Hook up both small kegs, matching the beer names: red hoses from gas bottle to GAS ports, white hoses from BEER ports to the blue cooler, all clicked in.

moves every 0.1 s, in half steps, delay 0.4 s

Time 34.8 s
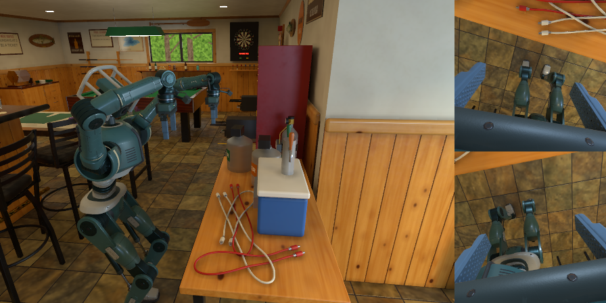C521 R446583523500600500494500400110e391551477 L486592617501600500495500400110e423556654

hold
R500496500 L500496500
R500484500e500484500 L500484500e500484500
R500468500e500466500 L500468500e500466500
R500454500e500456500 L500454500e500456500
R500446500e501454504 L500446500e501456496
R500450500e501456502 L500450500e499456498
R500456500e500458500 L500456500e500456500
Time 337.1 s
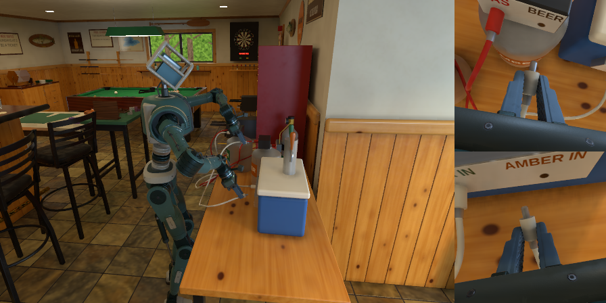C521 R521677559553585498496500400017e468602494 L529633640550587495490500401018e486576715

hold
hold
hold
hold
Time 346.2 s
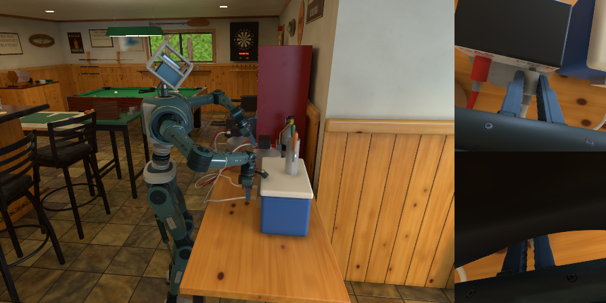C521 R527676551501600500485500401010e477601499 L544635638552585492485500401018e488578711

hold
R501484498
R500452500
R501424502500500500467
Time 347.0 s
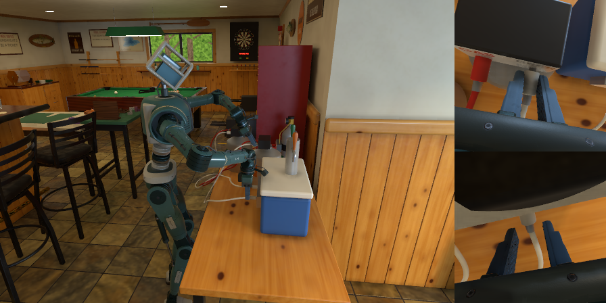C521 R527674551502600500486500401033e477599498 L544635638552585492485500401018e488578711

R510382538502482499500
R515384544502482499500
R522388550505480497500
R529392560505474497500e554464546 Le501498498
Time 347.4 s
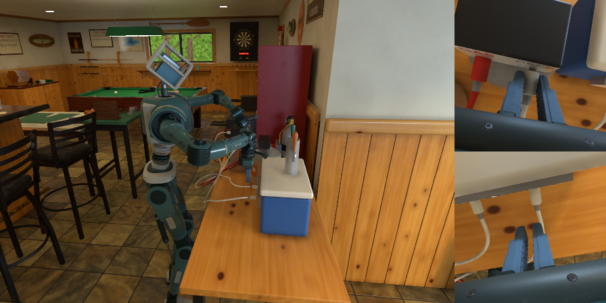C521 R528650555502600501491501400004e478593498 L544635638552585492485500401018e488578711

R535400570507470496500e555458555
R542408580510468494500e559464566
R550418589514466494500e554470569
R555428594516464494500
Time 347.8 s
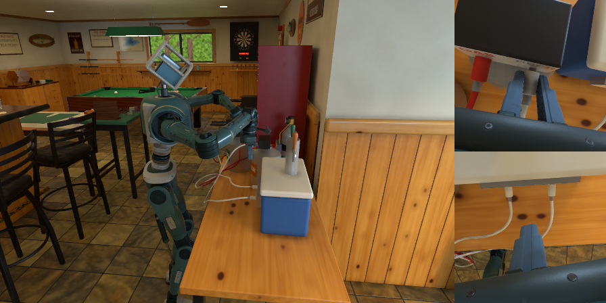C521 R531625565504600503504503400000e486587504 L544635638552585492485500401018e488578711

R558436597518462495500
R561444602518462495500
R564452605520462495500
R566466607522460496500
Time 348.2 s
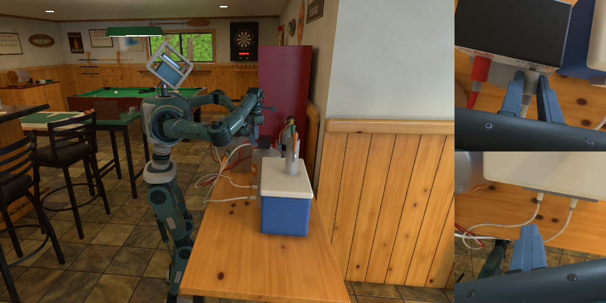C521 R538607579505599510524508403000e499580517 L544635638552585492485500401018e488578711

R570488606523460498500
R569522598523466498500
R563562580521474500500
R556596559518482501500
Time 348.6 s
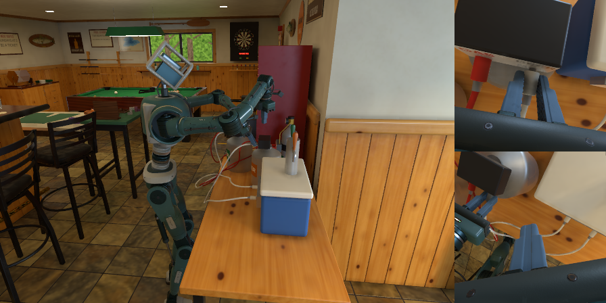C521 R550594600504597524550519416000e508574537 L544635638552585492485500401018e488578711

R548614542514488502500
R537614533512492501500
R525600530508496500500
R513586527504498499500
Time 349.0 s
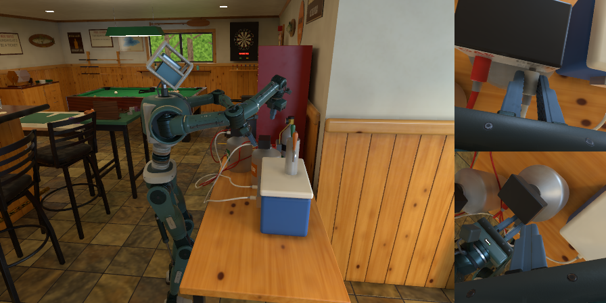C521 R565596623494591541572532438000e513574559 L544635638552585492485500401018e488578711

R503574528
R492556523e500526494
R479532515e502524471
R478512504e503520468
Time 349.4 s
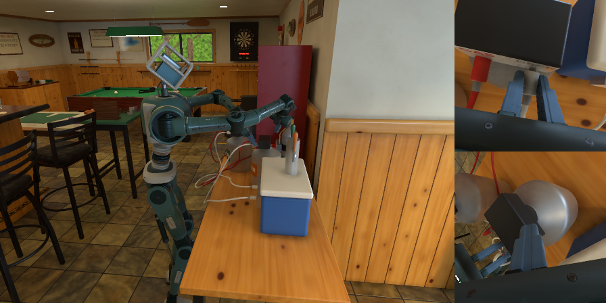C521 R572616631489587548575538447000e513584570 L544635638552585492485500401018e488578711

Re500512484
hold
hold
hold
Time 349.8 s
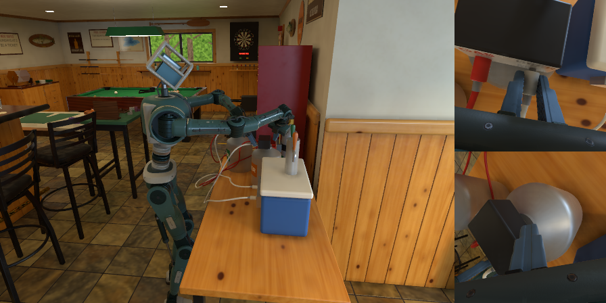C521 R570629636490587549576538448000e513590570 L544635638552585492485500401018e488578711

L505496497501500498500
L501500498500500500510
hold
hold
hold
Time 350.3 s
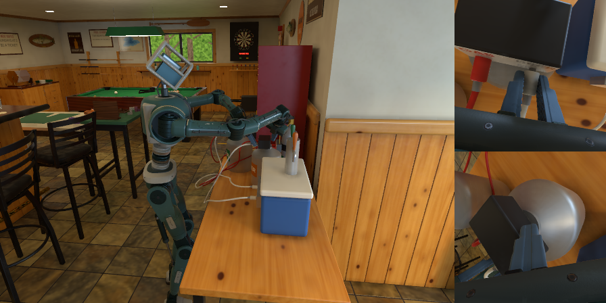C521 R569630637490587549576538447000e513592568 L544635638552585492485500401018e488578711

L496500501
L489502501
L481504503
L476508504501500502500
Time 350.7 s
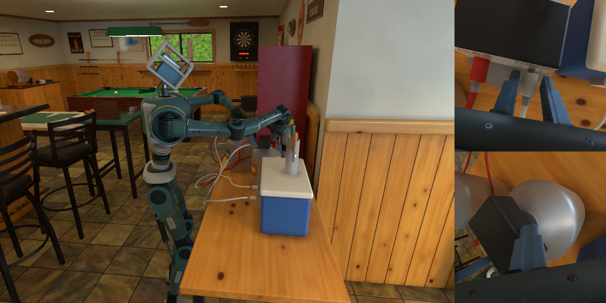C521 R569630636490587549576539448000e513592568 L545635637552585492485500401028e489578711

L474508503
L474506503499498502500
L476506504499498502500
hold
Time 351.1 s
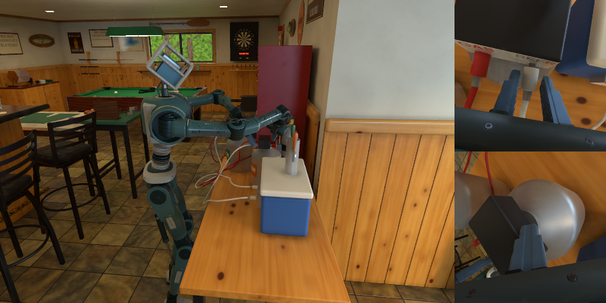C521 R569630636490587549576539448000e513592568 L542636638552585492485500401028e488578712

hold
L500500500
L500500500500500500487
hold
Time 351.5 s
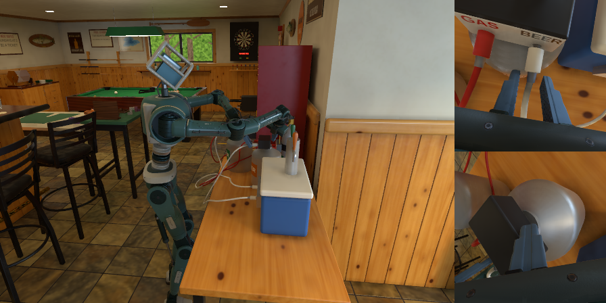C521 R569630636490587549576539448000e513592568 L537637639551586493486500401028e487579713

hold
hold
L502500499
L504498499
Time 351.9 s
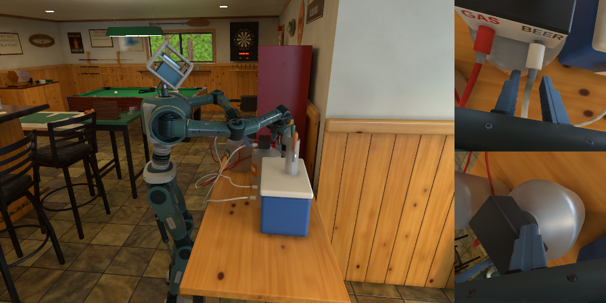C521 R569630636490587549576539448000e513592568 L536637639550586493486500401026e487579714

L509498498
L511498499
L509500498
hold
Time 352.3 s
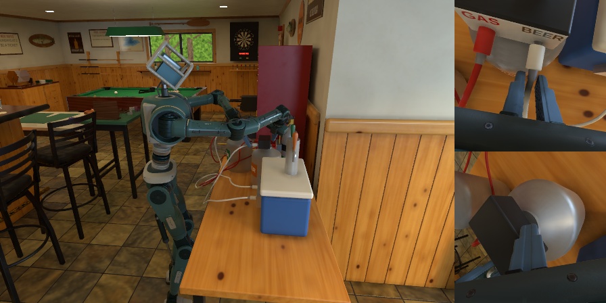C521 R569630636490587549576539448000e513592568 L537637639550586493486500401015e487579713

hold
L504498499500500500485
hold
L507498498
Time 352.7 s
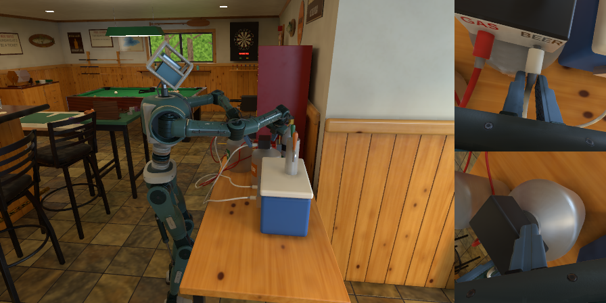C521 R569630637490587549576538448000e513592568 L538637639550586493486500401015e487579713

hold
hold
L506494500502500509500
L504490499502500517500
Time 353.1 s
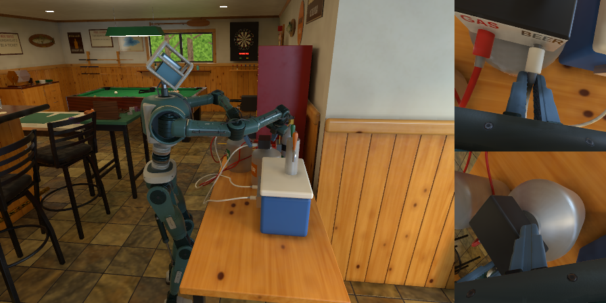C521 R569630637490587549576538448000e513592568 L538637639549587493486500401010e487579713

L504492499501500513500
hold
hold
R496508499 L507496498
R492514500 L511494499499500496500
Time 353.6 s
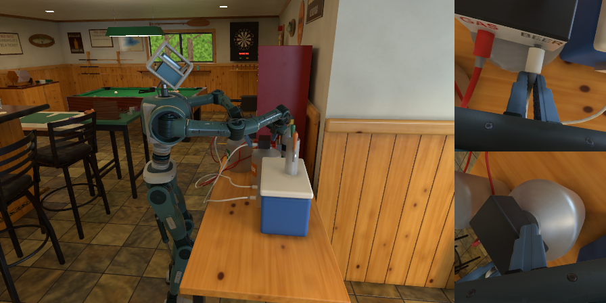C521 R569630636490587549576538448000e513592568 L537637639543590494486500401010e488578712

R483512502 L523488498498500491500
R472512505 L535480499500500485500
R470512504 L538480498498500485500
L532482498497500487500
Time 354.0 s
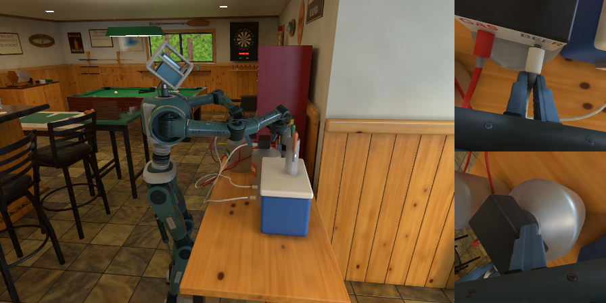C521 R568630637490587549576538447000e513592567 L537636639541591494486500401010e488578711

R482512503 L515490498498498493500
R495512503 L505496497500498500500
R498512501 L503498497
hold
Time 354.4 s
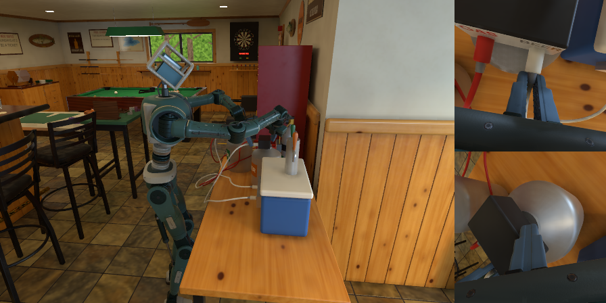C521 R568630636494587550576536445000e513594563 L539636639542591494485500401010e488578711

L501498496
hold
hold
R500504500 L499500498499500502500
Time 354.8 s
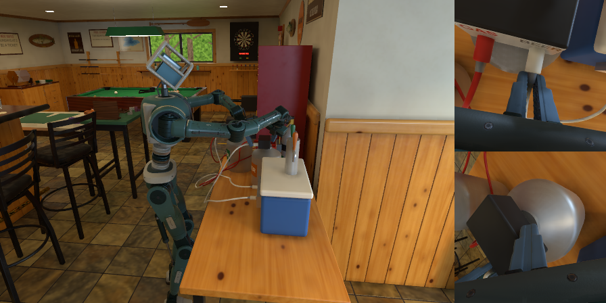C521 R568631636491587549576538447000e513593566 L539636639541591495486500401010e488579711

R504504501 L494502498
R504502501
L494502498
hold
hold
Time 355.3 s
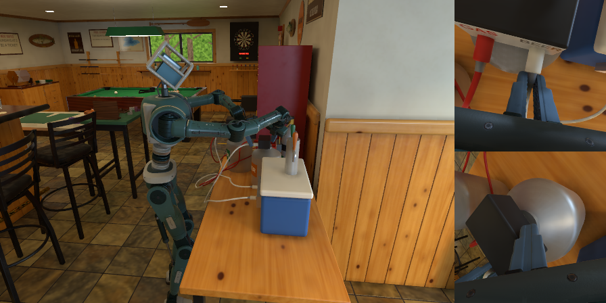C521 R568631636490587549576538447000e513593567 L539636638541591495487500401010e489579711

hold
hold
L494502498501502502523
hold
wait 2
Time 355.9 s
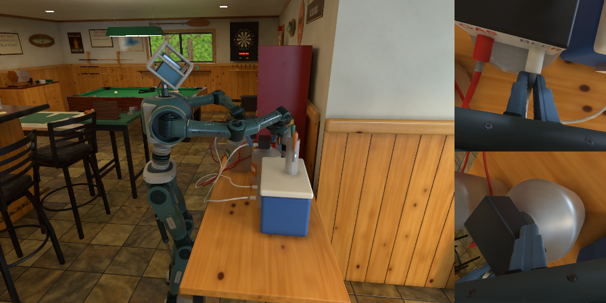C521 R569632637490587549576539448000e513593568 L539636638541591495487500401010e488579711

hold
hold
R507486491
R518462480
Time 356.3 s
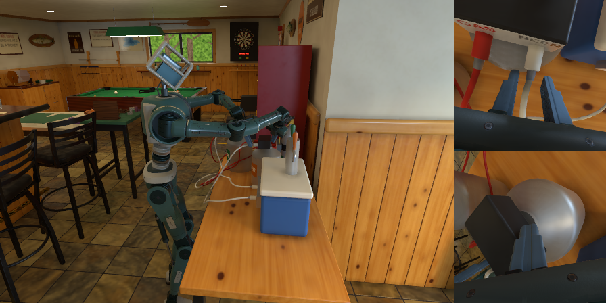C521 R569632636490587549576539448000e513593568 L538637638541591495486501401033e489579711

R518442474497508503529
R506436477488518505500
R488442484481530507500e502460484
R471452492474542512500e503462480 Le498494501
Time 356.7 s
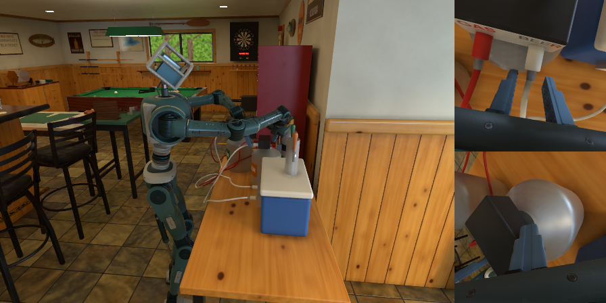C521 R569631636490587549576539447000e513592568 L538637638540591495486501401033e489579711

R457466490472550517500
R448476484474550520500
R442494463476550520500
R433508442478552521500
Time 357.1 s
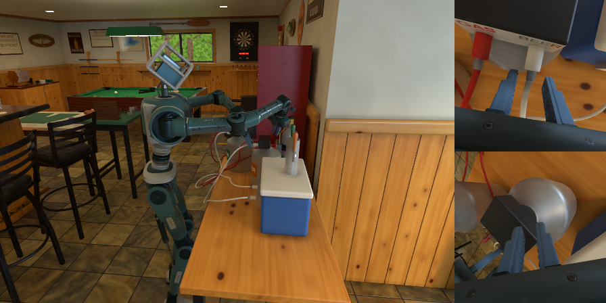C521 R570617631493591542564536432021e513584567 L538637638540591495486501401033e489579711

R428522424480552521500
R427534411482548520500
R428542406483542516500e478522399 L494482500
R431548404486536515500 L483454502
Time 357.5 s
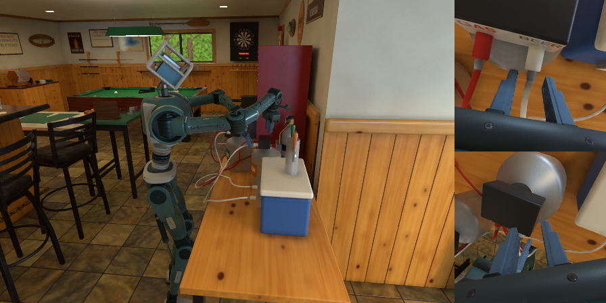C521 R559613626494596526530527408029e513580560 L538637638540591495486501401033e489578710

R435550405488532513500 L482432491499508498467
R439554404488528513500 L491432471499522496500
R445558404489524509500 L508444448498540491500
R450562401490518506500 L520460427495554488500e511494476
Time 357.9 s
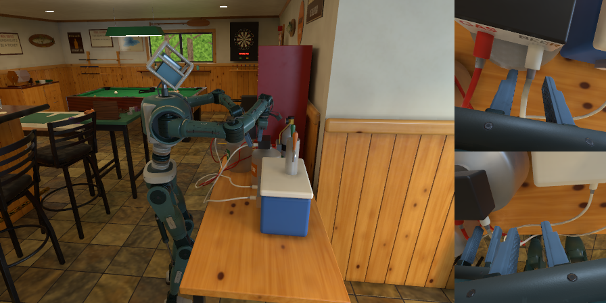C521 R544620607490598516495516401029e510585541 L537634638540591495486501401033e488577711

R458566403492510500500 L527470416493560488500e514502473
R464570403491500495500 L528474412491560487500e518512465
R472574405492492492500 L528482406489560487500e519520462
R480576405491486487500 L530492398485560486500
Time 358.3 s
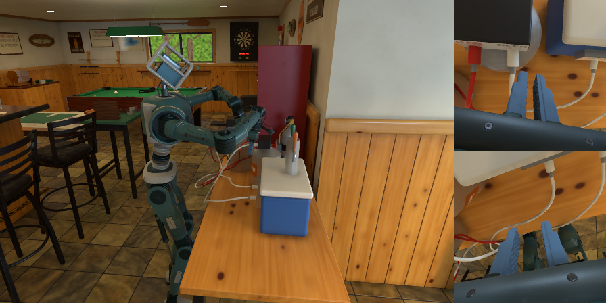C521 R531632587486598511475507403029e501591521 L536621631543589485466500406005e488572710

R485576411492484485500 L533508389481556485500
R491576421494484484500 L534526383480548484500
R500574440497488489500 L534544383479538486500
R510566465498492493500 L533560387477528487500e513570416
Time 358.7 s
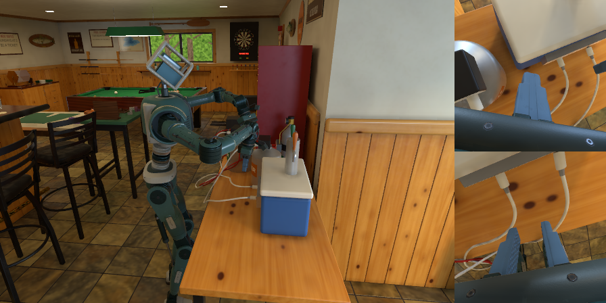C521 R524647567490599505476502403029e487594505 L542616611538584461429500430000e491574703

R512548487 L530566398478520490500
R507524498 L525566416481514493500
L519556439485510494500
L510544465491506495500
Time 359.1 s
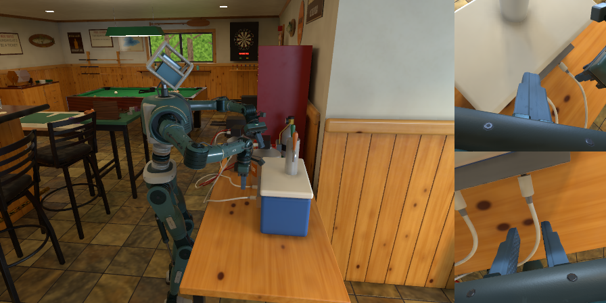C521 R522662552499600500486500401029e474596496 L549623587530573438410500457000e496586689

L504536487
L501534496
L501528498
L500514500
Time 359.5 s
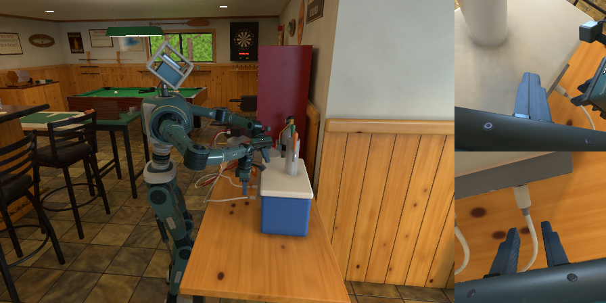C521 R523667551500600500487500401029e474597496 L554635571526563427406500466000e496600673

hold
hold
R504520499500500500497
R508538500
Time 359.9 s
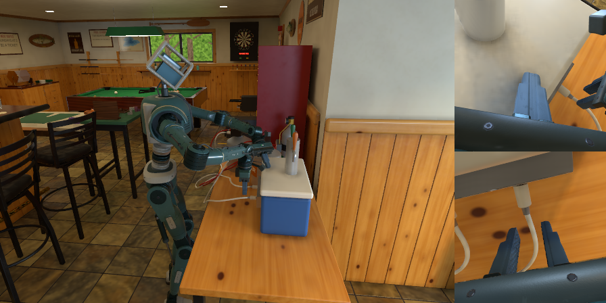C521 R523667551500600500487500401029e474597496 L554640570526562426406500467000e494604670

R510548501
R511544499
R507528498
hold
